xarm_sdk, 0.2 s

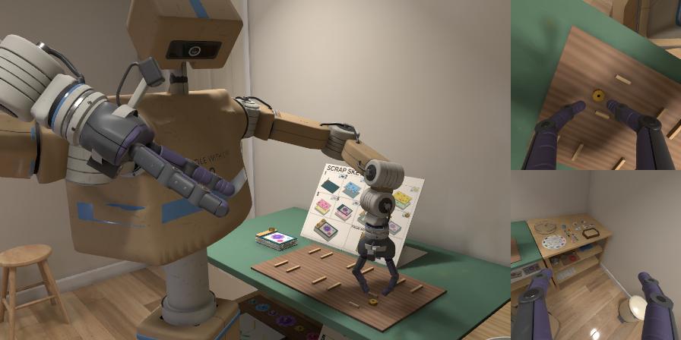R 319 -413 481, 80 28 -53, 40 -91 13, 126, tips 0 -74 146, 0 74 147. L 386 292 51, 0 1 -100, -100 -2 0, 31, tips 0 24 146, 0 -23 147. Base. Camera 531 -808 597, -39 90 -20, 92 39 -3
right.set_servo_cartesian([318.6, -413.0, 480.9, 165.8, -56.9, 35.9])
right.set_gripper_position(850)
right.move_thumb(0.0, -74.4, 146.1)
right.move_index(0.0, 73.6, 146.7)
left.set_servo_cartesian([385.9, 292.5, 51.3, -180.0, 0.4, -89.1])
left.set_gripper_position(206)
left.move_thumb(0.0, 24.0, 146.1)
left.move_index(0.0, -23.2, 146.8)
base.move(0.0, 0.0, 0.0)

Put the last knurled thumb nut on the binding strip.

right.set_servo_cartesian([318.6, -412.9, 480.9, 165.8, -56.9, 35.9])
left.set_servo_cartesian([382.3, 288.1, 51.2, -180.0, 0.3, -88.5])
left.set_gripper_position(211)
left.move_thumb(0.0, 24.2, 146.1)
left.move_index(0.0, -23.3, 146.8)
